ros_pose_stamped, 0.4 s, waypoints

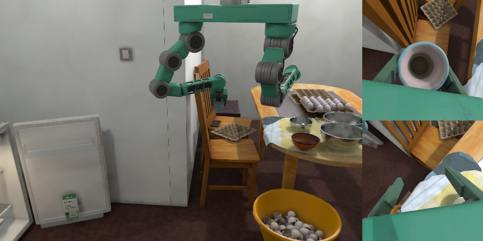R 385 -135 955, 14 54 -83, 97 -26 0, 104. L 272 171 921, 56 21 -80, 36 -93 0, 74. Base. Camera -1540 -533 1570, 82 45 -37, 47 -88 -2
right_pose: {position: {x: 0.3847, y: -0.1353, z: 0.9554}, orientation: {x: -0.760, y: -0.582, z: -0.231, w: 0.177}}
right_gripper: {position: 0.1040}
left_pose: {position: {x: 0.2715, y: 0.1712, z: 0.9209}, orientation: {x: -0.934, y: -0.172, z: -0.309, w: 0.055}}
left_gripper: {position: 0.0742}
base: {forward: 0.0000, left: 0.0000, turn_left: 0.000}

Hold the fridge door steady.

right_pose: {position: {x: 0.3838, y: -0.1354, z: 0.9555}, orientation: {x: -0.760, y: -0.581, z: -0.231, w: 0.177}}
left_pose: {position: {x: 0.2707, y: 0.1711, z: 0.9211}, orientation: {x: -0.934, y: -0.177, z: -0.306, w: 0.056}}
left_gripper: {position: 0.0710}
base: {forward: -0.0856, left: 0.0824, turn_left: 0.093}
